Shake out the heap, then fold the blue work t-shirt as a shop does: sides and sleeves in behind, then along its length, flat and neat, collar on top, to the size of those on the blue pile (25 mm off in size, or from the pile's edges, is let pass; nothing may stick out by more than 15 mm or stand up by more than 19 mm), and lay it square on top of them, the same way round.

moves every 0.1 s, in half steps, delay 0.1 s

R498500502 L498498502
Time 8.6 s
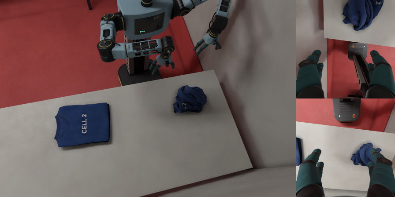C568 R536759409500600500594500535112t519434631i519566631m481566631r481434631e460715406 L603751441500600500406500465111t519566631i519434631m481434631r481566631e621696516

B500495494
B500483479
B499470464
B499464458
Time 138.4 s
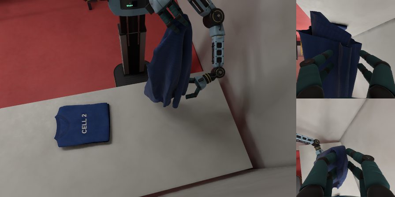C568 R536633376571556456484453413000t517492632i519507633m481507632r481495632e432629431 L568765373414529458544500410060t519538631i519462631m481462631r481538631e604712464

L483502491
hold
hold
hold
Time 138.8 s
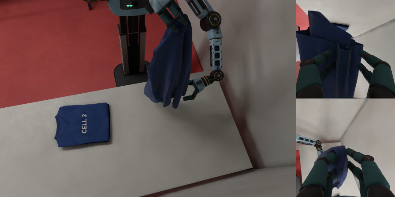C568 R536633376571556457484453413000t517492632i519507633m481507632r481495632e432629431 L566766371413529461541500409060t519538631i519462631m481462631r481538631e599713460

hold
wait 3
Lt500498500i500502500m500503500r500497500
Lt500495500i500505500m500505500r500495500
Lt500495500m500505500
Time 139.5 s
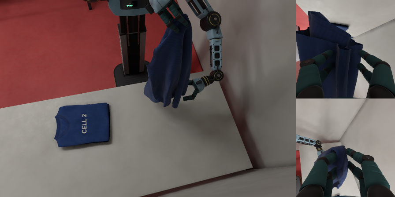C568 R536633376571556457484453413000t517492632i519507633m481507632r481495632e432629431 L566766371413529461541500409058t519537631i519463631m481463631r481537631e599713460

Lt500495500i500505500m500505500r500495500
Lt500495500i500505500m500505500r500495500
Lt500495500i500505500m500505500r500495500
Lt500495500i500505500m500505500r500495500
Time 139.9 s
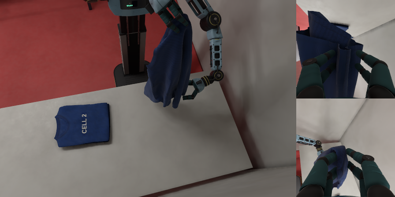C568 R536633376571556457484453413000t517492632i519507633m481507632r481495632e432629431 L566766371413529460541500409046t519531631i519469631m481468631r481531631e599713460

Lt500495500i500505500m500505500r500495500
Lt500495500i500505500m500505500r500496500
Lt500495500i500505500m500505500r500496500
Lt500495500i500505500m500505500r500496500
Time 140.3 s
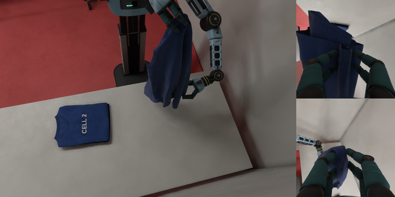C568 R536633376571556457484453413000t517492632i519507633m481507632r481495632e432629431 L566766371413529461541500409034t519525631i519474631m481474631r481526631e599713460

Lt500495500i500505500m500505500r500496500
Lt500495500i500505500m500505500r500496500
Lt500495500i500505500m500505500r500496500
Lt500495500i500505500m500505500r500496500
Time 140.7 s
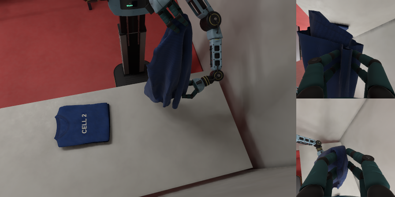C568 R536633376571556457484453413000t517492632i519507633m481507632r481495632e432629431 L566766371413529460541500409022t519519631i519480631m481480631r481522631e599713460

Lt500495500i500505500m500505500r500496500
Lt500495500i500505500m500505500r500496500
Lt500495500i500505500m500505500r500496500
Lt500495500i500505500m500505500r500496500
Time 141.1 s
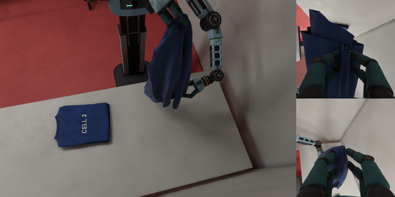C568 R536633376571556457484453413000t517492632i519507633m481507632r481495632e432629431 L566766371413529461541500409010t519512631i519486631m481485631r481517631e599713460

Lt500495500i500505500m500505500r500502500
Lt500495500i500505500m500505500
Lt500495500i500505500m500505500
Lt500494500i500506500m500505500
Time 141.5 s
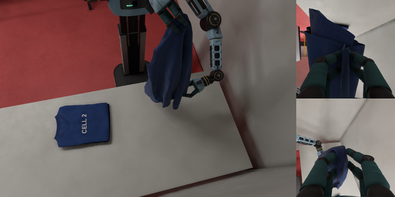C568 R536633376571556457484453413000t517492632i519507633m481507632r481495632e432629431 L566766371413529460541500409001t519507632i519490632m481491631r481518631e599713460

Lt500493499i500507499m500505500
Lt500497499i500503499m500505500
Lm500505500
Lt500489495i500515493m500509495r500491497
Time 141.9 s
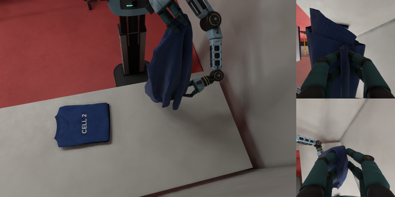C568 R536633376571556457484453413000t517492632i519507633m481507632r481495632e432629431 L566766371413529460541500409001t519506633i519489633m481496631r481518631e599713460

Lt500480489i500529484m500520486r500477490
Lt500473483i500539473m500529477r500467482
Lt500472482i500540471m500529476r500468481
hold
hold
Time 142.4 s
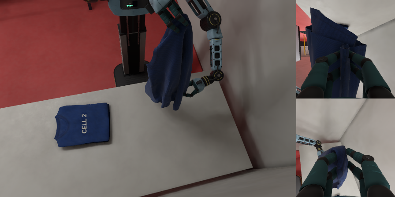C568 R536633377571556457484453413000t517492632i519507633m481507632r481495632e432629431 L566766371413529460541500409000t518505632i519490632m481500629r481514630e599713460

Lm500529477r500468481
hold
hold
hold
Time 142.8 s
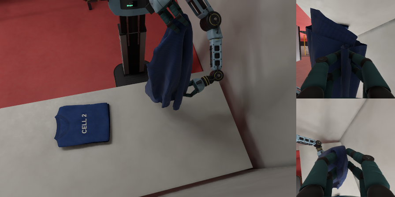C568 R536633376571556457484453413000t517492632i519507633m481507632r481495632e432629431 L566766371413529460541500409000t518505632i519490632m481501628r481515630e599713460

hold
hold
hold
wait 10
R484502501 L517476511499496492500
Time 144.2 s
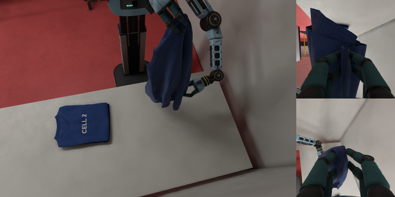C568 R536633376571556457484453413000t517492632i519507633m481507632r481495632e432629431 L566766371413529460541500409000t518505632i519490632m481501628r481515630e599713460

R472506498 L539454521497492484500e557454542
R462510498 L556436530497490478500
R458512499 L562428534498488476500
R454512497 L562428536498488476500
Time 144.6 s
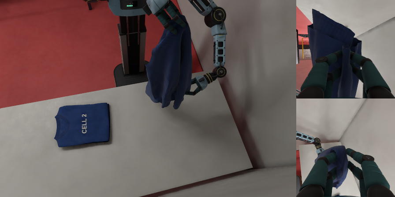C568 R534634376571556456484452413000t517492632i519507633m481507632r481495632e429629431 L571761373416534457544496410000t518505632i519490632m481501628r481514630e606708465

R454512495e468508502 L562426534498488476500
R454512495 L562428532498488476500
R456512495 L564426530496488476500
R456512495 L564426532495488478500
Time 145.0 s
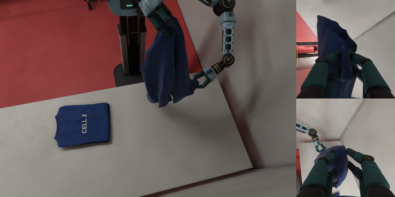C568 R527636375571556456484452414000t517492632i519507633m481507632r481495632e423631431 L581750378425545451549489414000t518505632i519490632m481501628r481514630e615698476

R456514495 L564428532497488478500
R456512495 L562428532498488476500
R456512495 L562428530498488476500
R456514495 L560424530498488476500
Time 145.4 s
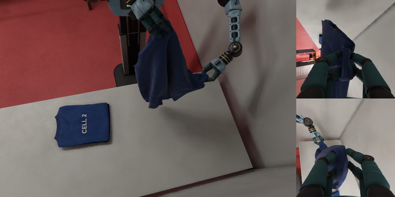C568 R521638374571556456484452413000t517492632i519507633m481507632r481495632e417633431 L592739383435553446553481418000t518505632i519490632m481501628r481514630e619690487

R456516495500500502500 L556422530498490476500
R458520497498500504500 L550416529496492474500
R462524498494500508500 L542410527494496472500
R464528498491500511500 L535404524492500469500
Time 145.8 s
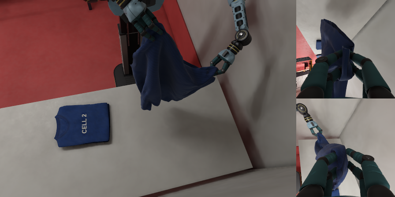C568 R515641372570556456484452414000t517492632i519507633m481507632r481495632e412635431 L602727387446560441555472421000t518505632i519490632m481501628r481514630e621685495

R464530498491500511500e477506509 L529398524490502467500
R464534498491498511500e479506509 L527396522490502467500
R464534498491498511500e477506509 L527394522490502467500
R464534498491498513500e480508507 L525394522490502467500
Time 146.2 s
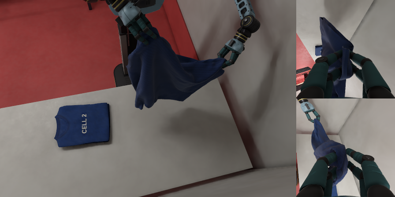C568 R509645372567558454487447416000t517492632i519507633m481507632r481495632e408637432 L608712390457566438549460423000t518505632i519490632m481501628r481514630e621682500

R466534498491500513500 L525394522490502467500
R466534498491500513500 L525396522490502469500
R466534498491500511500 L525396522490502469500
R466534498489500511500 L525394522490502467500
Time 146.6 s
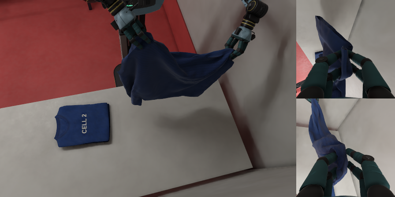C568 R504651371564560451492443419000t517492632i519507633m481507632r481495632e404638434 L612696393468569435540448425000t519505632i519490632m481501629r481514630e621680502

R466534498491500511500 L523394521490502467500
R466534498491498513500 L523394523490502467500t500473482
R466534498491498513500 L525396524490502467500
R466534498491498513500e476524494 L525396524490502467500e497472484
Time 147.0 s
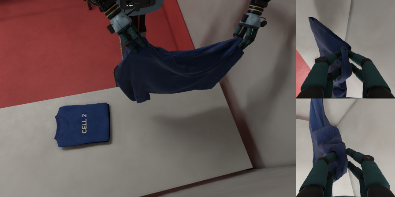C568 R500657370560561448495438422000t518492632i519507633m481507632r481495632e401640435 L617680396479570432529438427000t519505632i519490632m481501629r481514630e621678501

R466532498491500511500 L523402521490502469500
R474524500494500508500 L515426517493500478500
hold
L502480506
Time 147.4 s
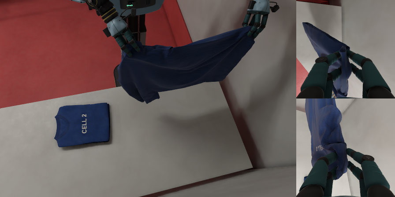C568 R495662369556562446500434425000t518492632i519507633m481507632r481495632e397643434 L621665399490569428518431430000t519505632i519490632m481501629r481514630e621674499

hold
hold
hold
hold
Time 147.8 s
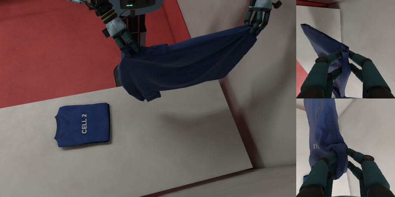C568 R494663369556562445500434425000t518492632i519507633m481507632r481495632e396644434 L622663400492569428516430431000t519505632i519490632m481501629r481514630e620673498

hold
hold
hold
hold
